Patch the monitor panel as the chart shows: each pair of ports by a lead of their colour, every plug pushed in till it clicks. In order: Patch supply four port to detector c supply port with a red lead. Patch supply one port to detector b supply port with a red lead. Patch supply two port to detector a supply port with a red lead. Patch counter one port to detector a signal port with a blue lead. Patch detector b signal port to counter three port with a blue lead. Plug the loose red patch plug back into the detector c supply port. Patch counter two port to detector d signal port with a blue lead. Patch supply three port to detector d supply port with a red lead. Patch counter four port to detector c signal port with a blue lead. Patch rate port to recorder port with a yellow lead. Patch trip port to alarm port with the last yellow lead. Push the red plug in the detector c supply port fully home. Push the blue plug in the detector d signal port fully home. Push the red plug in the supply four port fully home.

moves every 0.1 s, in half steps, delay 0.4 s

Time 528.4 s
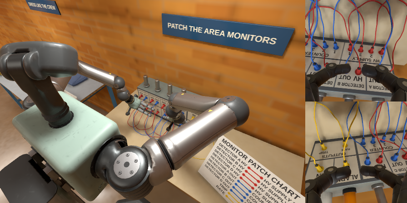C542 R525705424519587545418489556014t500482628i523598633m500514629r477600631e555602342 L460710462529589536418504557017t500518629i523400631m500484630r477397629e377609454

R523532541504500501500i500504496 L467472500497496507500
R523522528e486514515 L480480499
R514510512e488506512 L491490497498498502500
Re495504505 L497496496
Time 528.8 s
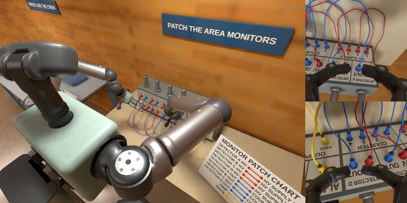C542 R523716442519583553417485554017t500482629i523600632m500516630r477600632e548612352 L447699463522592533415501553017t500518629i523400631m500484630r477397629e366601452

hold
hold
hold
hold
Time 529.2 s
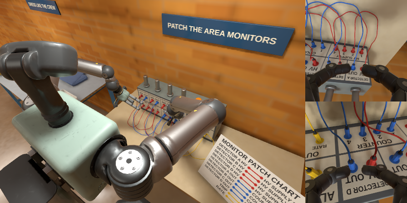C542 R527720448519582554417484554017t500481629i523602629m500516630r477600631e545616355 L443696463519593532414500551017t500518629i523400631m500484630r477397629e362599451

hold
R501498496 L503498495
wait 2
R502498498
hold
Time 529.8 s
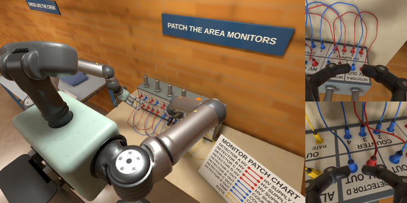C542 R527720448519582554417484553017t500481629i523602629m500516630r477600631e545616355 L443696463519593532414500551017t500518629i523400631m500484630r477397629e362599451

R502502500
R507510505
R510518508 L500498498
R512520508
R509518507
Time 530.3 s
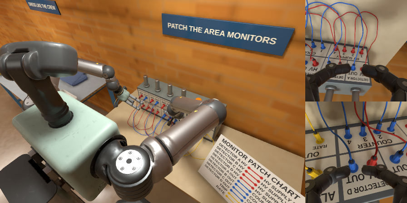C542 R527720448519582554417484553017t500481629i523602629m500516630r477600631e545616355 L443696463519593532414500551017t500518629i523400631m500484630r477397629e363599451

R507514503
R502510500
hold
hold
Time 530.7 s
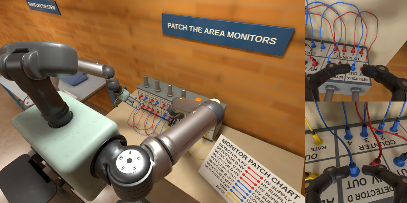C542 R529724450519582554417484553017t500481629i523602629m500516630r477600631e544619356 L443696463519593532414500551017t500518629i523400631m500484630r477397629e363599451

hold
Rt500504500m500497500r500503498
Rt500505500m500495500
Rt500505500
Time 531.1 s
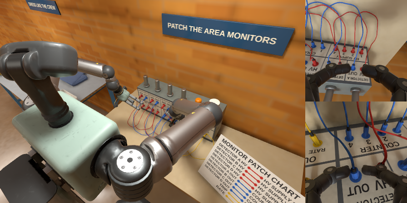C542 R530726451519582554417484553017t500481629i523602629m500516630r477600631e543621356 L443696463519593532414500551017t500518629i523400631m500484630r477397629e363599451

Rt500499500m500495501
Rm500495501
Rm500495500
Rm500494500
Rt500502499m500498498
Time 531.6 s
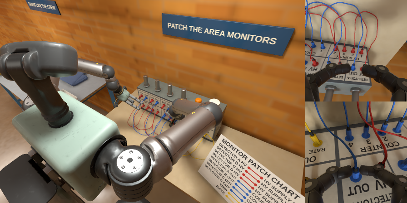C542 R530726451519582554417484553009t500485629i523602629m500512630r477602629e543621356 L443696463519593532414500551017t500518629i523400631m500484630r477397629e363599451

Rt500505498i500497503m500496497r500496503
Rt500506498i500495505m500495496r500494505
Rt500505498i500494505m500496497r500494505
Ri500494505m500494497r500494505
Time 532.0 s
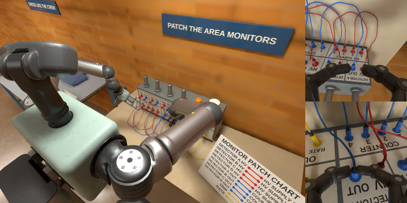C542 R530726451519582554417484553006t500483629i523602629m500507631r477603629e543621356 L443696463519593532414500551017t500518629i523400631m500484630r477397629e363599451

Ri500494505r500494505
Ri500493505r500493505
Rt500505497r500493504
Ri500495503r500493504
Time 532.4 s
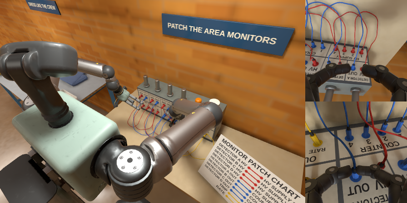C542 R530726451519582554417484554005t500484629i523597634m500507630r477597634e543621356 L443696463519593532414500551017t500518629i523400631m500484630r477397629e363599451

Ri500495503r500493504
Ri500494503m500493496r500493504
Ri500494503r500493504
Rt500510495i500497501m500487492r500497501
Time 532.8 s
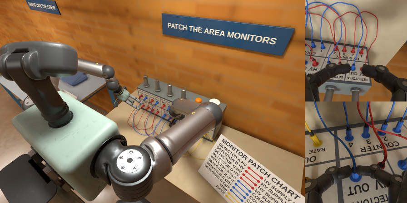C542 R530726451519582554417484554005t500484629i523590639m500507631r477589640e543621356 L443696463519593532414500551017t500518629i523400631m500484630r477397629e363599451

Rt500515491i500498501m500479485r500500499
Rt500518488i500498501m500475480r500500499
Rt500519487i500497502m500474479r500499501
R502498500t500520486i500496502m500472477r500498501
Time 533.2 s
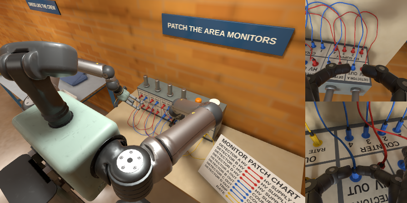C542 R530726451519582554417484554005t500484629i523583643m500507631r477581644e543621356 L443696463519593532414500551017t500518629i523400631m500484630r477397629e363599451

R501496504
R503494508t500520485m500472476r500498501
R506494511
R508494513i500499500
R511494514
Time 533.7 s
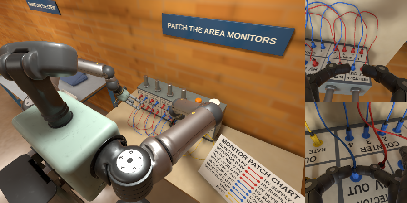C542 R530726451519582554417484554005t500485630i523580645m500507631r477579644e543621356 L443696463519593532414500551017t500518629i523400631m500484630r477397629e363599451

R511494516
hold
hold
R505496505t500511493m500484489
